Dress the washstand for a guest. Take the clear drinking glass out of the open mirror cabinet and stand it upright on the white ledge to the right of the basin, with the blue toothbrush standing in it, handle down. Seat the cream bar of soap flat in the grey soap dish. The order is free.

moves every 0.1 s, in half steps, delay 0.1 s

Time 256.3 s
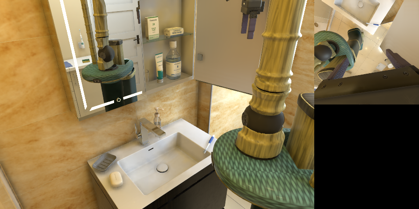C528 R586546476500600500516500599110e577497399

hold
R489504505500502502500
R470510512504506507495
R446518522507510513500
R423526529509514518491
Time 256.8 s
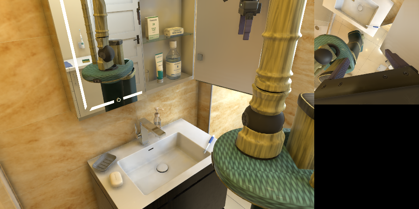C528 R580548479495600503520498598105e577497400

R406532536510516522500
R399534541512518524489
R397534542514520525500
R397532542514520525489
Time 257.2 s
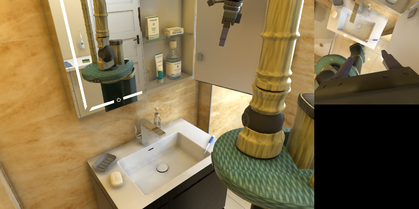C528 R559556487480597513533495594085e576497402

R395532542513518526500
R396534544513518526490
R396534546514520525500
R396532546515520527489
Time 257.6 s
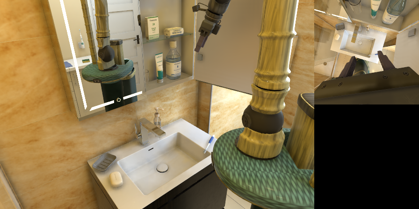C528 R537563497465590525547493588064e574498406

R398532546515520527500
R400532545513520526490
R400532547513518526500
R400532547514518525489
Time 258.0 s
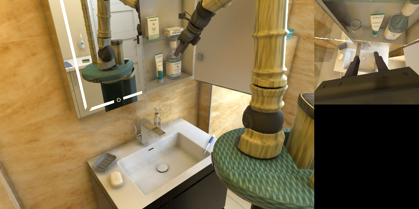C528 R515570507454580539560496580043e570499415

R406534546514518523500
R414538544511516520493e476518562
R425542545508512515500
R435544547507508511497
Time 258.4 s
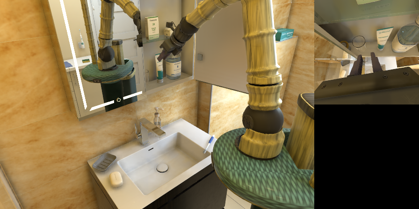C528 R497579517449570550569499572025e564503428

R449540537
R466530529503502503500
R482518517
hold
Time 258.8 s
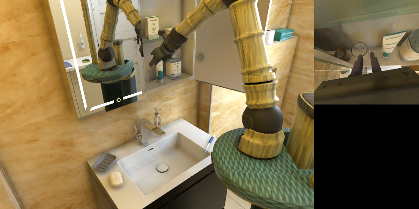C528 R489585523448567552571500571022e560507436

hold
R502500500
hold
hold
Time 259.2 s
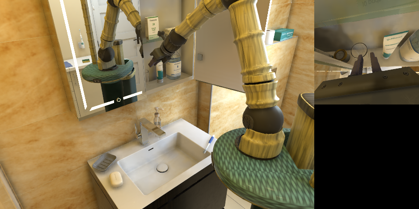C528 R488586523447567553571500571022e560508438

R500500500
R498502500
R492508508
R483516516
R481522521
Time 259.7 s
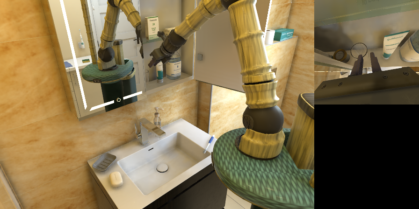C528 R487587524447567553571500571022e558509440

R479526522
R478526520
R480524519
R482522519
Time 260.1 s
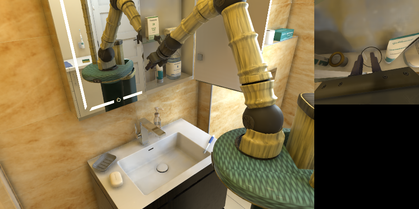C528 R483592528447567553571500571022e555512445

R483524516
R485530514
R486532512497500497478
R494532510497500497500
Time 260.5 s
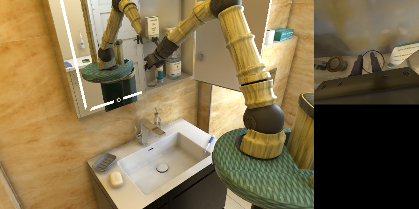C528 R479594532446565553571500571023e552515449

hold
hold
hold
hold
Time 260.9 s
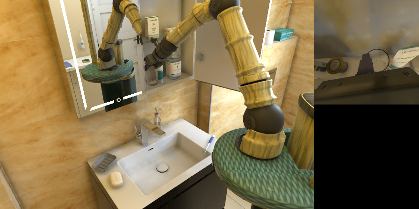C528 R478594532446565554571500571000e553516450

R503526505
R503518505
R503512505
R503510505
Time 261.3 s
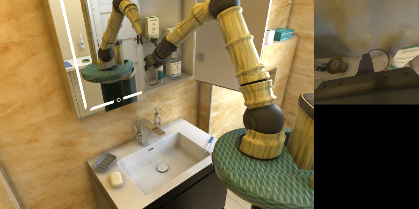C528 R478594532446565553570501571000e552516449

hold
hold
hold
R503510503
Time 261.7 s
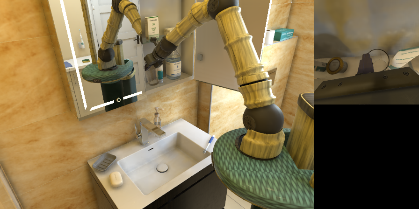C528 R478594532447566553571500571000e552516449

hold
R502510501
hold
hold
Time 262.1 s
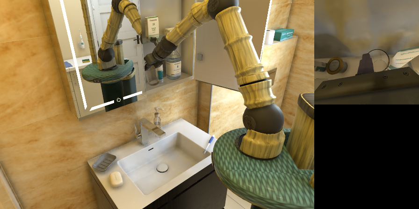C528 R478594533447566553571500571000e552516449

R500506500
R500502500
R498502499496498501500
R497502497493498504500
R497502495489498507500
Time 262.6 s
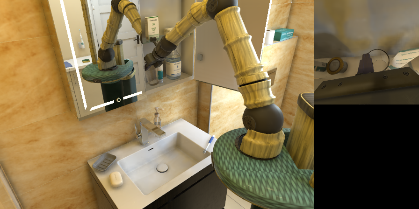C528 R478594533446567551570502571000e552516449

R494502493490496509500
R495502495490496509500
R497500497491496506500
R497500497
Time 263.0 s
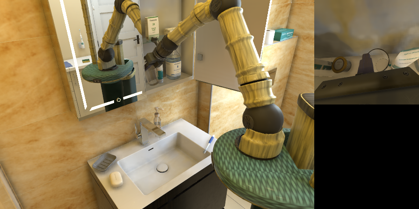C528 R477594531441567545568511572000e556517452

hold
hold
hold
R498500499500496500500
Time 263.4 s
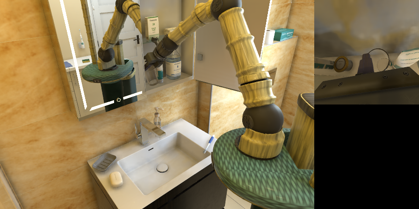C528 R477594531440567544567513573000e556517452

R495498495500494500500
hold
R500500498500498500517
hold
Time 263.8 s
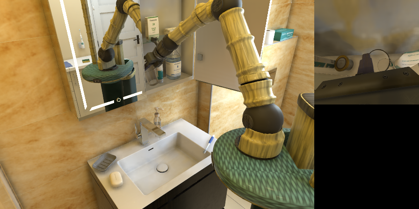C528 R476594530439567542565512575000e556517453

hold
hold
hold
hold
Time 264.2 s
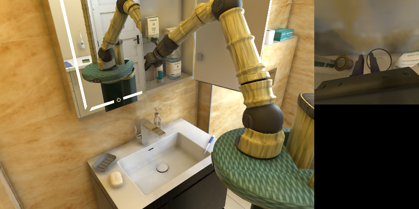C528 R476594530439567542565512575017e556517453

R500498500
hold
hold
R503504497504496499500
R505508495507490496500
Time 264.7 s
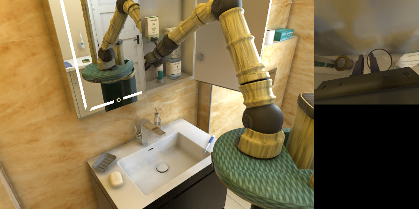C528 R476594530439567542564511576017e557517453

R509510494509488494500
R509510494511486493500
R507512494511486493500
R505510495509488494500
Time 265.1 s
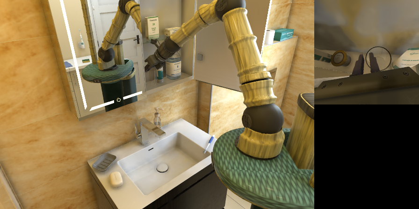C528 R478597529438567541557503582017e561518456

R503504497
hold
hold
R500500498500500500483
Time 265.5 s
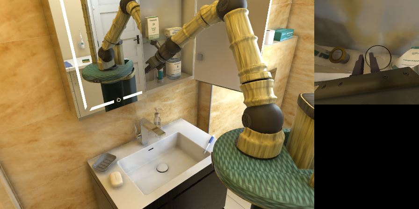C528 R478597528438567541555500584017e561518456

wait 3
R500500500
hold
hold
R502492500
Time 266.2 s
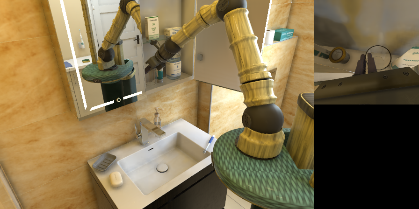C528 R478597528438567541555500584008e561518456

R502486500
R500488500
R500492500
hold
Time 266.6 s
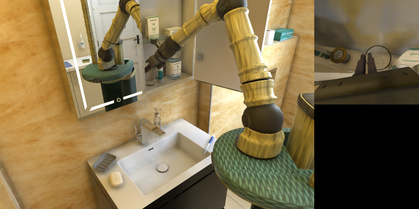C528 R478596528438567540555500584008e561517455

hold
R511496485
R521496468
R537494448
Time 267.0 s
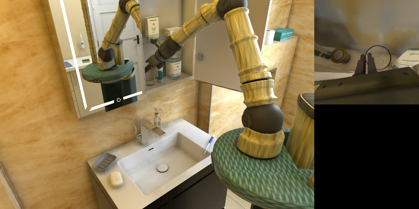C528 R479596526438567540555500584008e564516453

R545492433
R550492428
R553494429
R566490443497504495500
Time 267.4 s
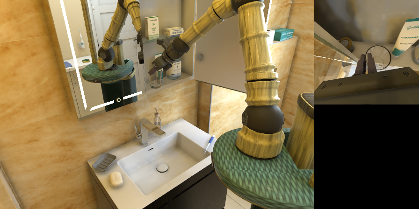C528 R489594512438567541555500584008e576510446

R584484463491508490500
R594478489488512484500
R600480514485518481500
R601496533487524481500
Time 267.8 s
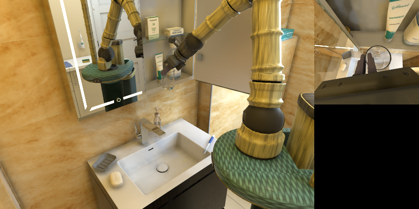C528 R507591506447575540561501579008e575503429

R595520544490530484500
R579550553496532491500
R559574554501530496500
R540590552504530499500
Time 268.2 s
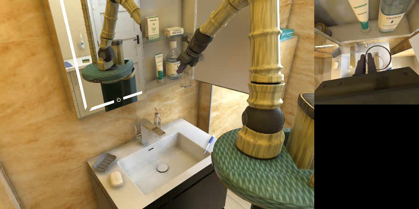C528 R524596514461581543574500567008e573503431

R528594549506530501500
R522594546507528502500
R517596543509526504500
R513598544509524504500
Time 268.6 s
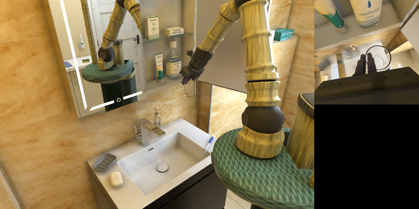C528 R531618526472579555588498548008e573514452

R509600545509524504500
R507598544509524504500
R509598543511524503500
R510596541511524503500
